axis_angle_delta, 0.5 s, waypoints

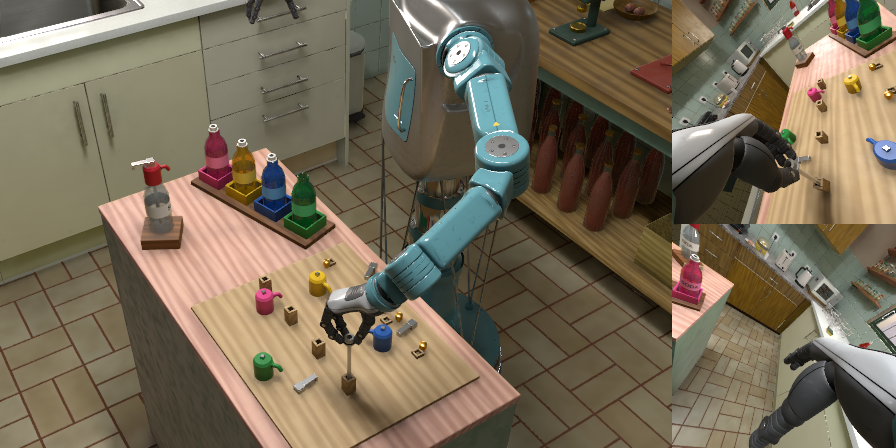R 357 -426 1124, 0 0 -100, 100 0 0, 96, tips 15 -12 123, 21 106 124, 4 106 125. L 384 654 1029, 0 0 -100, -87 50 0, 12, tips 15 -33 125, 25 -59 126, 6 -61 125. Base. Camera 609 1622 2098, -16 -76 -63, -98 20 0

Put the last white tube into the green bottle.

right position: 0.0 -0.1 0.0
left position: -0.1 0.0 3.8; gripper: 0.0; thumb: 0.1 -0.7 -0.2; index: -0.1 0.5 -0.1; middle: 0.0 0.3 -0.1
base: 0.0 -0.1 0.0
